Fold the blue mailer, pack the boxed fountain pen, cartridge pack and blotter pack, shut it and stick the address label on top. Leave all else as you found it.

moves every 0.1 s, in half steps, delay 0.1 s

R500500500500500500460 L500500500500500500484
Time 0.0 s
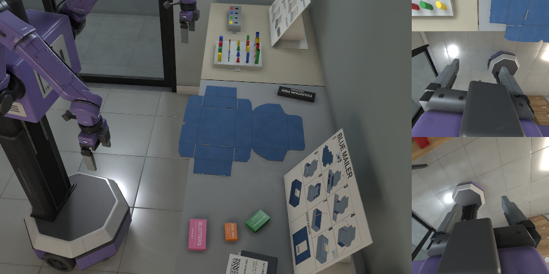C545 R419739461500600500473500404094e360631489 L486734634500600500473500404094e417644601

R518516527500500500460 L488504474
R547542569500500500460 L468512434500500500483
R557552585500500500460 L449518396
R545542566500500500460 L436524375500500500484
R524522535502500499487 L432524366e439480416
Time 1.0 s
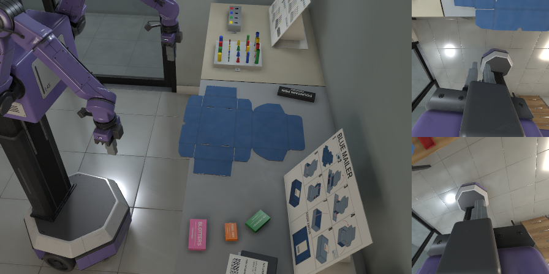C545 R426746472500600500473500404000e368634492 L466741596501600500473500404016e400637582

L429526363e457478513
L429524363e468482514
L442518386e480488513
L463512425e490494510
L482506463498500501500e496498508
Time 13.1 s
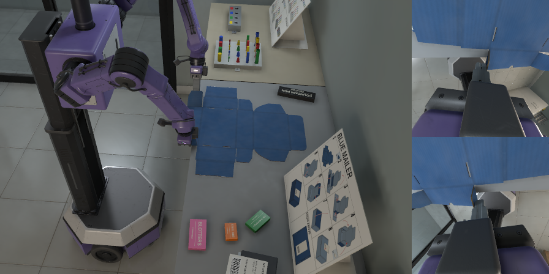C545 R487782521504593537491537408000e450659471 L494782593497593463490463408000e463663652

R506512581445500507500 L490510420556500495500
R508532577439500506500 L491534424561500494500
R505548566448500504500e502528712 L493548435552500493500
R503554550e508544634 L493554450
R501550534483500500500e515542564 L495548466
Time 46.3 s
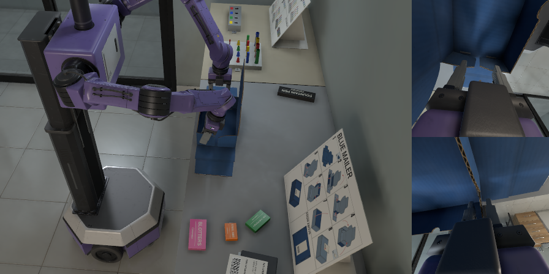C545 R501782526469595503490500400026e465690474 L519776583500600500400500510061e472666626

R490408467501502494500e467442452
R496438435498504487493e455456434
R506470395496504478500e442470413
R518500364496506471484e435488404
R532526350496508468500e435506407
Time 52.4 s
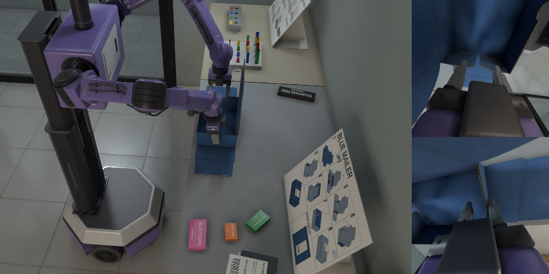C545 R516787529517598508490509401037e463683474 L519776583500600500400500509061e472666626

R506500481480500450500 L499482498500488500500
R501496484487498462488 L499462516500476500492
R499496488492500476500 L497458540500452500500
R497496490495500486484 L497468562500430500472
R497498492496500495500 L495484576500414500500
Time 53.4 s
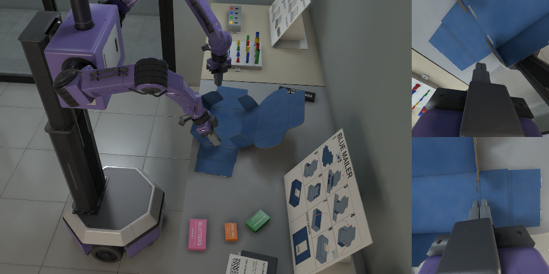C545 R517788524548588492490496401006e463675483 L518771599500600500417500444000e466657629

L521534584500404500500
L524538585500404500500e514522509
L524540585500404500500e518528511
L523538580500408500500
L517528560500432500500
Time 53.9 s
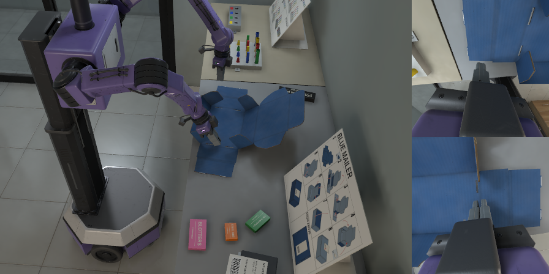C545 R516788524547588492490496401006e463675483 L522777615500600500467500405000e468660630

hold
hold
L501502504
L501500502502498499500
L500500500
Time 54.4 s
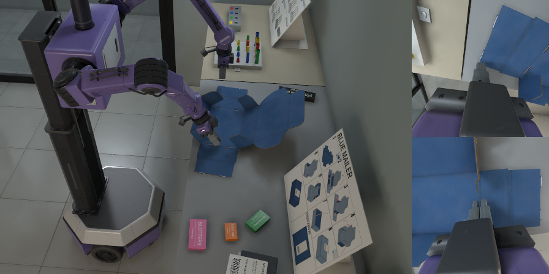C545 R516788524547588492490496401006e463675483 L524781622500600499497499400000e469662631

hold
hold
hold
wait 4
R494496499497498492500 L507476480505526496510
R488488501496496485500 L515452456508552491509
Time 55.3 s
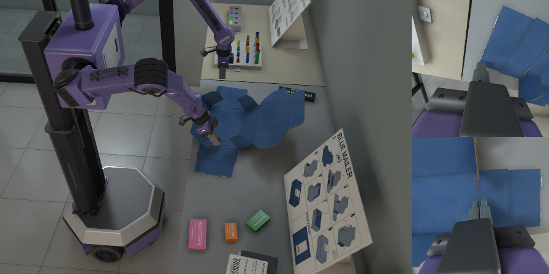C545 R516788524547588492490496401006e463675483 L524781622500600500497500400000e469662630

R481484502496492478500 L522430436513574488500
R476482501497488472500 L524424429514582485500
R476482501497486472500 L527426427514586485500
R478484504499486476500 L533434428514586485504
R484490505500490483500 L542446426514586485500
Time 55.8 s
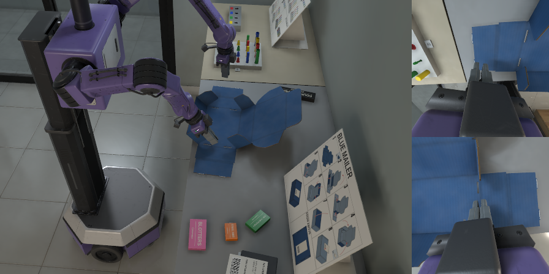C545 R513785524559581492495494400006e463674481 L528770612509599505457508410008e465656625

R491494504500492490522 L550460427514586485500
R494498502 L556474425514586485500
R499500498500498503500 L562484426514586485500
R503500498504506525500 L563492430514582485500
R510496497506512548500 L562496436512576486500
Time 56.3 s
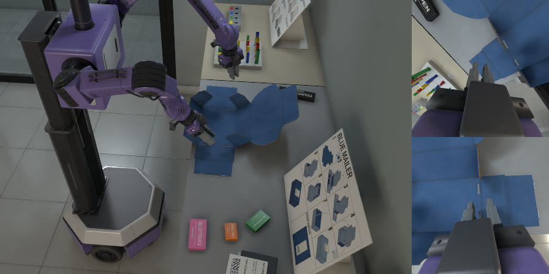C545 R511784525565576495499494400028e462675479 L537762598522597505417521449012e465656622

R518492511511516564500e490460527 L560498440512572486500
R521490532513514570500e501490522 L558500441509570486500
R522492556514512572520e517534510 L555500443509566486500
R520502583514508572500e534572522 L540502457507548490500
R515516606513504570540e545600546 L525500474
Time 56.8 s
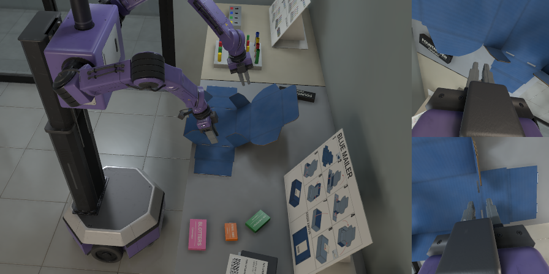C545 R514783527533594494492497400036e462671483 L548761586532595499405532496012e470663621

R510534610511500554534e545606566
R506548601508500534500
R503542570505500516500 L501500502499502498500
hold
hold
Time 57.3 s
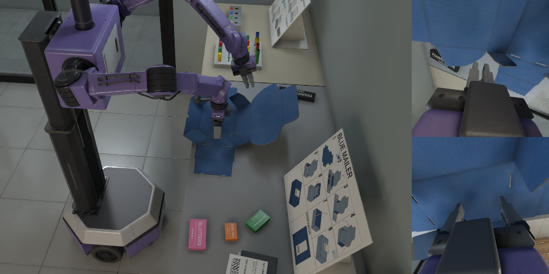C545 R517789545500600500491500400082e469688494 L552761583534594497406534508012e472665621

R500504503
hold
hold
R502516499500502500512 L502530496
R502528496 L504558492500502500500
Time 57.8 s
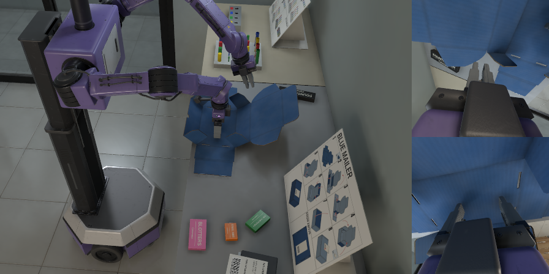C545 R517791547500600500491500400082e469690495 L552761583534594497407535509012e472665621

R502530496 L498572491
L491562494
L480538497500502497500
L476520501500500493500e491482494
L470506503e484468495
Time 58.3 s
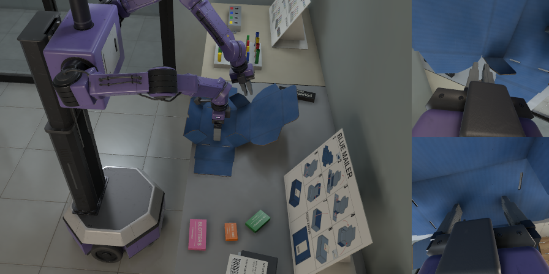C545 R517792547500600500490500400094e470691496 L550771582535594497407535510012e474670618

L465498504
L458500504499500498500
L456502505499500498500
L456504505500500497500
L456508505
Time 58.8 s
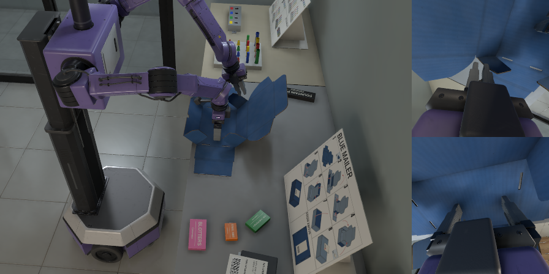C545 R517792547500600500490500400094e470691496 L543771582538592496408539509012e470664617

L458512504
L461514505499500498500
L465516504
L470518503500500500500
L470522503502500513500
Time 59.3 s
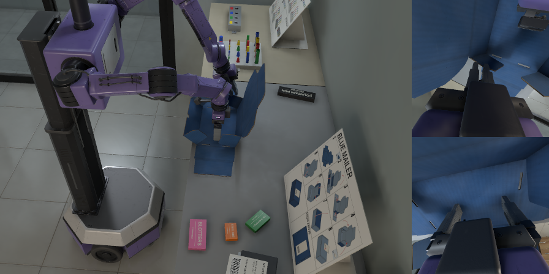C545 R517792547500600500490500400094e470691496 L535772583540591496409541509012e466658611

L467524502505500526503
L472524506505506534500
L480522507507518532523
L482516513513544530500
L482510519518570527518
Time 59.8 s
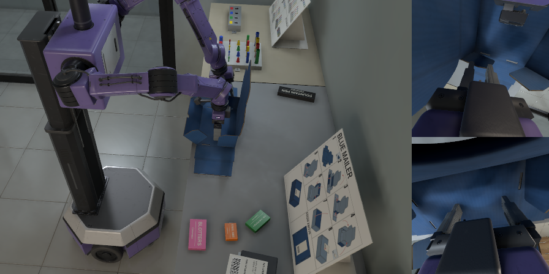C545 R517792547500600500490500400094e470691496 L529776584528596497405528513036e469661618

L482508526519588526500
L484508529516592525500
L488508524511570522500
L489508516506542518500
hold
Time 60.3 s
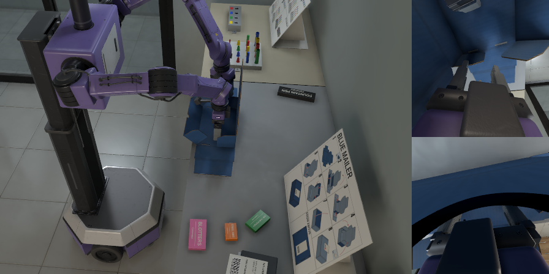C545 R517792547500600500490500400094e470691496 L525777588511599499420510559054e473668633

L497508502502506509500
hold
hold
hold
hold
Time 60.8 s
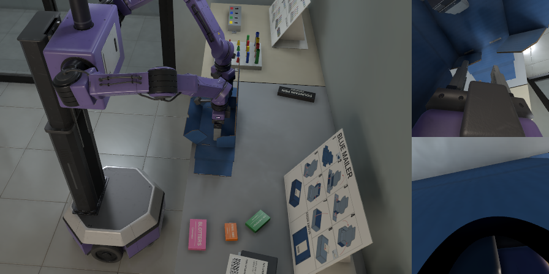C545 R517792547500600500490500400094e470691496 L524777589506600499424505565055e473670635

R493472490
R484430482500500500481e486442465
R477406470500500497500
R476404458500500493486
R477432430498500484500
R478458404496502475486e457426423
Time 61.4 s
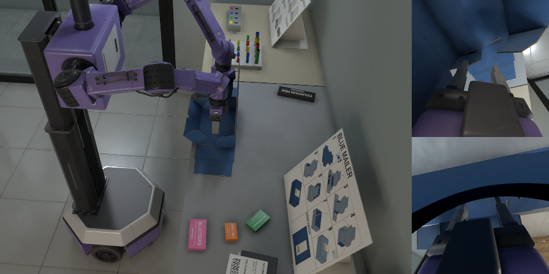C545 R514780542502600500490500400063e466678488 L524777589506600499424505565054e473670635

R474480399496500471500
R465496414496500468493
R447510447494500459500
R429524476494500452500e474432535
R409534496493500445500e491466532
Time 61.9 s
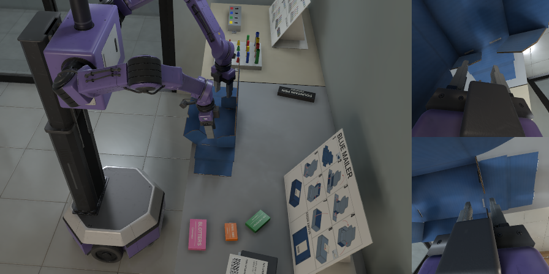C545 R509777527521598497490500401042e459668479 L524777589506600499424505565054e473670635

R403536508496498445500e509508518
R427526513500498457500
R461512512504498472460
R487504510503500488460
R498502504501500494472
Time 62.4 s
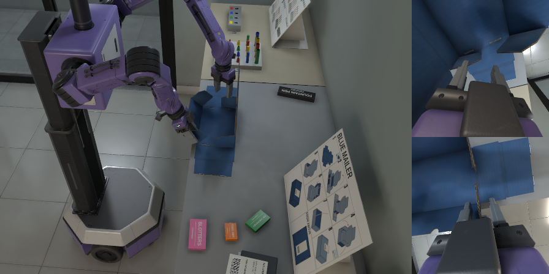C545 R494782526550587494490499401028e459666483 L524777589506600499424505565054e473670635

hold
R502502499500500503500
R506502498501500514500
R510502497502500529500
R519504496503500548500e490480503
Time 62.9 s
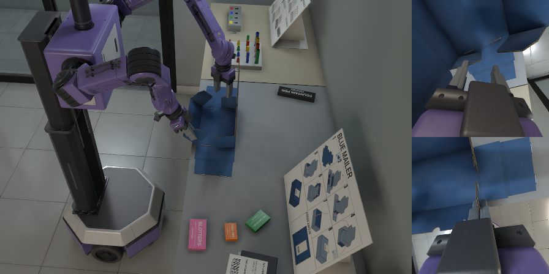C545 R494782527551586495490500401006e459666483 L524777589506600499425505565054e473670635

R525506496505502564500e497506480
R532510496508502574500e512548456
R534514499511502582500e526588445
R536518501514500582500e537610462
R531520502513500580500e541614491
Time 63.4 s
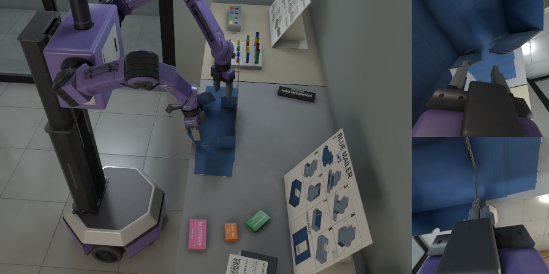C545 R497783526513599496489497401007e459668478 L524777589506600499424505565054e473670635

R524520502512500566500
R517518502508500547500
R510514503506500528500 L497504502502488513500
L487500502506472528517
L481496494507446532500
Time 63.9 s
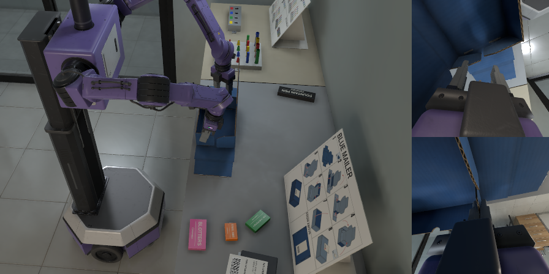C545 R501784526471596503490500401006e465685478 L524777589505600499424505565054e473670635

L480498483509426528500
L484502475508416517500
L487506472509416506500
L492510479504436492500
L494514489501460482494e489474478
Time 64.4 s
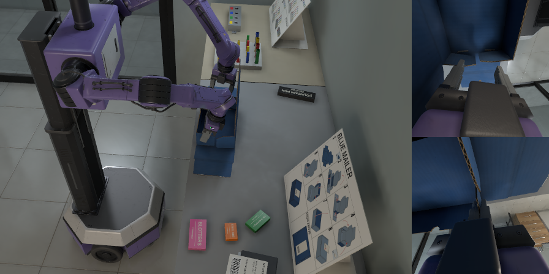C545 R502785526469595503490500401006e465686479 L521775586491600500404491528071e474670628

L496514495500480483500
L497512500499492488500
hold
hold
hold
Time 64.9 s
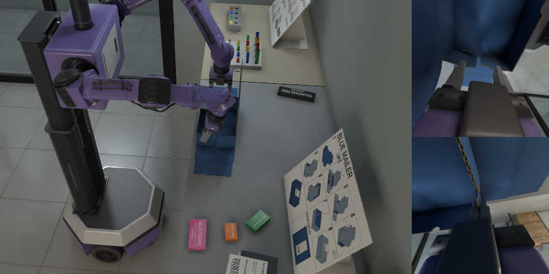C545 R502785526469595503490500400006e466686479 L520776584500600500401500511065e472666626

hold
R500508500499500498520
hold
hold
hold
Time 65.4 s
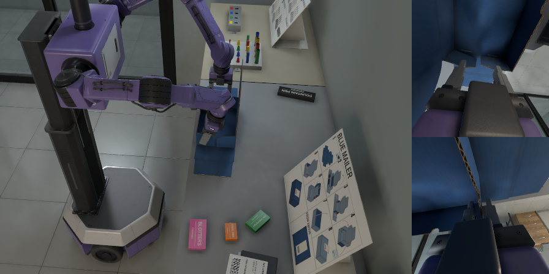C545 R501786526469595503490500400026e466687479 L520776584500600500401500511065e472666626

R502496499
R498462497
R491418494
R490402480499502496500e467432462
R491414462500502493493e460440450
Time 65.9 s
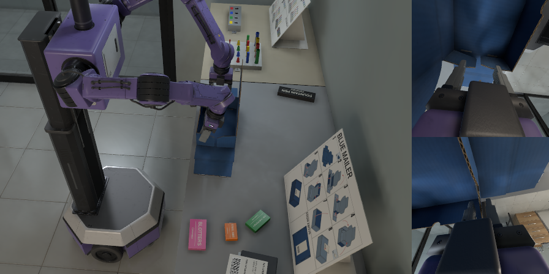C545 R501779525470595503490500401026e465683478 L520776584500600500401500511065e472666626

R497448422498504484500e451456429
R505478384498506477481e441468412
R518510358496508471500e438486404
R534532349496508468495e443504411
R542550356494508469500e455522427
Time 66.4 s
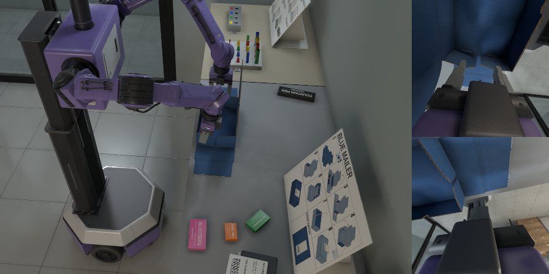C545 R501771508483598502486500401000e455674464 L520776584500600499401500511065e472666626

R546560365494508472500e464532439
R537572389496506478500
R528584414496504485500
R516586445498502491500
R507584470
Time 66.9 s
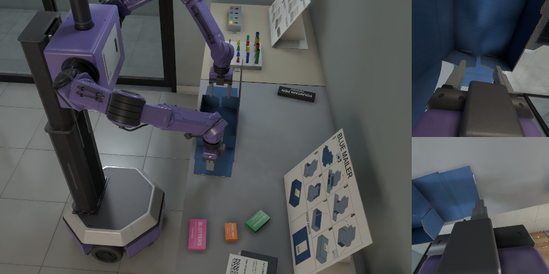C545 R508784485498600501482500402000e448680453 L520776584500600500401500511065e472666626

R503562488
hold
hold
hold
hold
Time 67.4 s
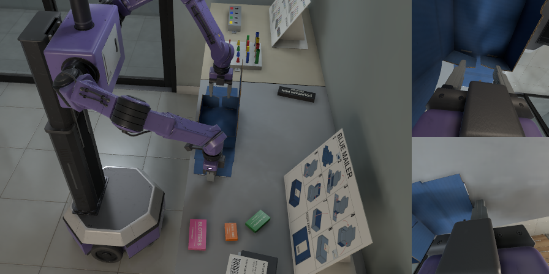C545 R509793483500600500482500402000e451685454 L520776584500600499401500511065e472666626

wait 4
R503500500
hold
hold
hold
R504502512 L500512503
R504502519 L501514504
R506500521500498507500 L499514506
R505498514502498516500 L500514507
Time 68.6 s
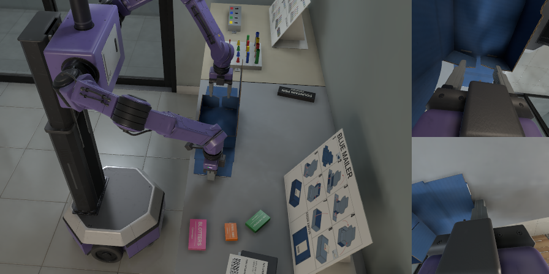C545 R509793484500600500482500402000e451685454 L520776584500600499401500511065e472666626

R504494509504500529500 L500514507502500499500
R503492508507500542500e531538532 L500514507
R502490509509500556500e545558549 L500514507
R500486510513498563500 L500514507
R498484511510484550500 L500514507
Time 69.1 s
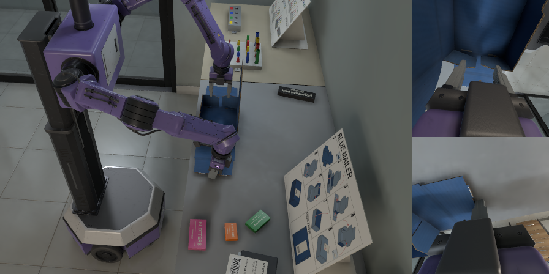C545 R510792485472596504482499402000e458693462 L520776585500600500401500510065e472666626

R500480513509472528500
R501482514518476491500
R502482516533488460500
R506478521552502436500
R509468528565510426500e370494355
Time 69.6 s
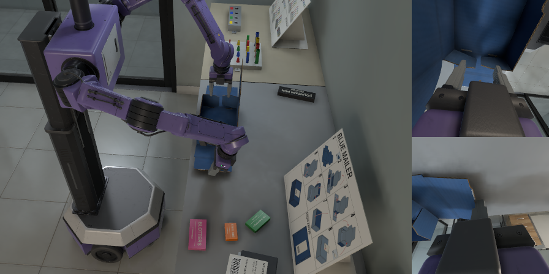C545 R509789487475596514494513401000e455693457 L520776586500600500401500511065e472666626

R512452539567516439500
R511440544561516461500
R509450536544512482500
R505470524
R504488512512502499500
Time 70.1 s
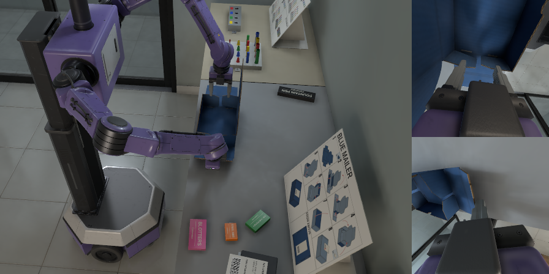C545 R511780493503588547494547412000e439694442 L520776585500600500401500511065e472666626

R502498506
hold
hold
R503482518504502502520
R507462532508506501540
R509452548516506501500
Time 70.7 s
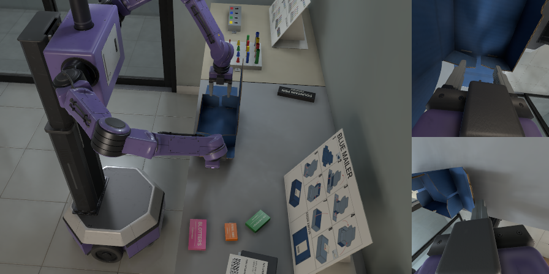C545 R511779494504586550494550414005e438695441 L520776585500600500401500511065e472666626

R509454556519504498524
R510462563
R509468571510500500520
R509478578e528492521
R509488586e535496526
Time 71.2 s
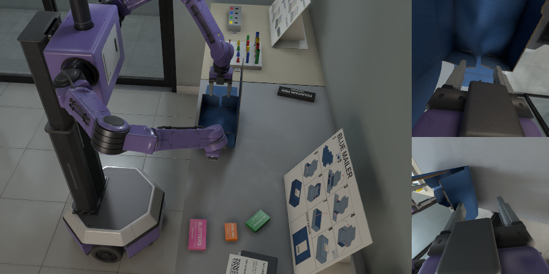C545 R512770505506581558492558419080e440692442 L520776586500600500401500511065e472666626

R511498594 L500512503
R512508602500500500496 L500510503
R513526600496500501500 L500508503
R510544593491500502500
R507552572478500501500
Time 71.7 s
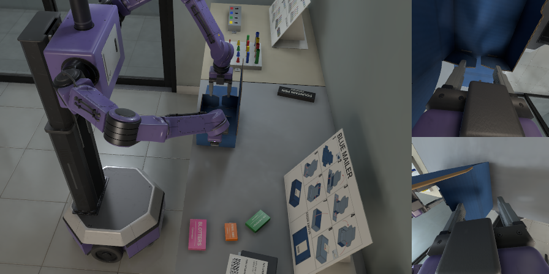C545 R514769521506581558491559419076e446691448 L520776586500600500401500511065e472666626

R505552554465498504492
R502550533451498505500e561458594
R502554513441500505490e558452607
R504554499436504495500 L501508494
R506554491436506481490 L499508488
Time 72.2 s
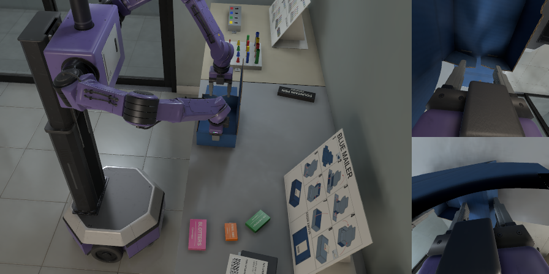C545 R515779531503592539491539409057e458686463 L520776586500600500401500511065e472666626

R509550486441508465500 L498508484
R511546484449506453500 L499508486
R510530483465504461500
hold
L502508496
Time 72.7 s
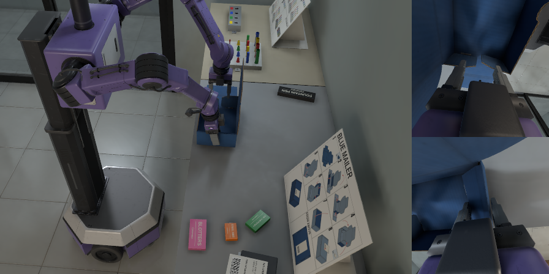C545 R516788530523597504490506401048e464672489 L520776584500600500401500511065e472666625

hold
hold
hold
hold
R508500494492500483489e492478556 L502484509500488500500
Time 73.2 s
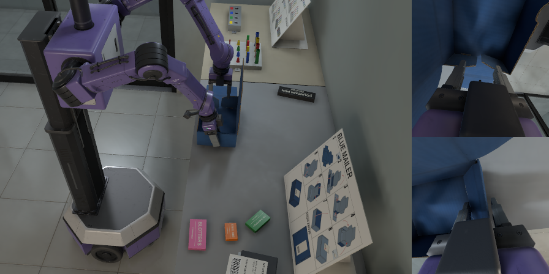C545 R516788529527596500490503401048e463670493 L520776583500600500401500511065e472666625

R514498489486498468480e483466600 L500462520500476500491
R511498484484498462500e480466610 L499456541500452500500
R504496485485498466490e487480575 L494464562500432500478
R499498486489498476490e493492540 L494482575500416500500
R500500487489498486490e498498521 L495494579500406500480
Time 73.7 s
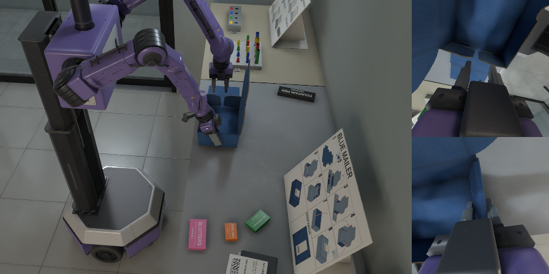C545 R518788527542591496491500400028e461665505 L519771588500600500400500492034e469661627

R503504488491500492490 L500506580500404500500
R502502493492500496490 L504512582500402500492
R499502496493500498490 L508522584500402500500
R500502497494500499490 L513528583500402500495
R499504498494500499491 L517534582501402502500
